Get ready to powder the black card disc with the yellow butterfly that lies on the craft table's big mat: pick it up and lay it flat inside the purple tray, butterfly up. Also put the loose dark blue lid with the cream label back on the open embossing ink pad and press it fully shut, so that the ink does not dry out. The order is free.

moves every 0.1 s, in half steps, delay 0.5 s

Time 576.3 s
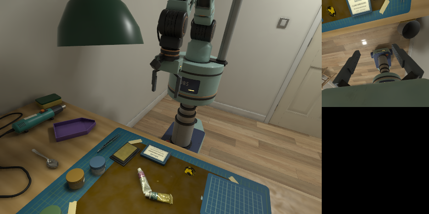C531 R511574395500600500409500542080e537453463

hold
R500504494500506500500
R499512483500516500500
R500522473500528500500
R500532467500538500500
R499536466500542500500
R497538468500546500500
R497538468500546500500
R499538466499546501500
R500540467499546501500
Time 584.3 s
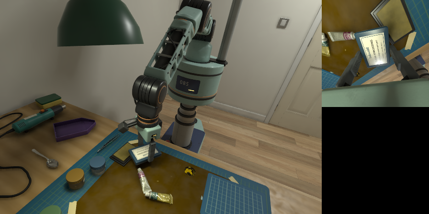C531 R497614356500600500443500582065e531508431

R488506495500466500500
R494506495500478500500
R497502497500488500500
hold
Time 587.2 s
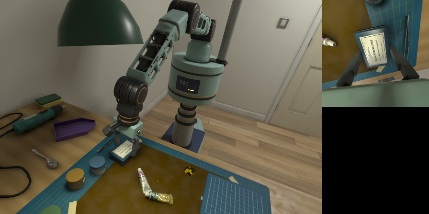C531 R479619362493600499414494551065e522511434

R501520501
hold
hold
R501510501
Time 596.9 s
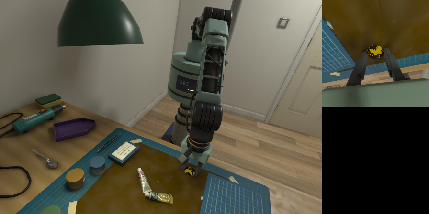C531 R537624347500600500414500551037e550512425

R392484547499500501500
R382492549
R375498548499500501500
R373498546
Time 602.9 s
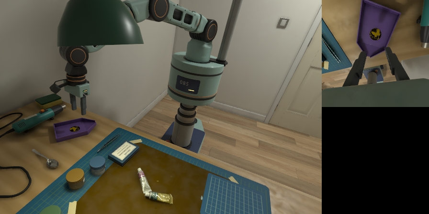C531 R429604398496600494414500551045e493501458

hold
hold
hold
hold
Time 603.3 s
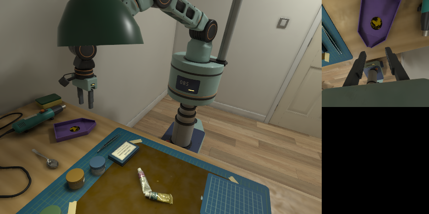C531 R434601401496600494414500551045e495493460

hold
hold
hold
hold
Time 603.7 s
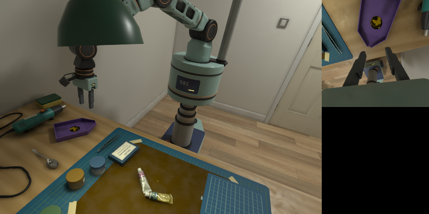C531 R434602401497600494414500551045e495493460

hold
hold
hold
hold
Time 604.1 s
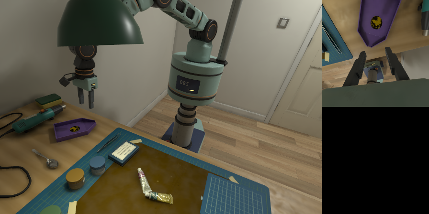C531 R434602401497600494414500551045e495493460

done
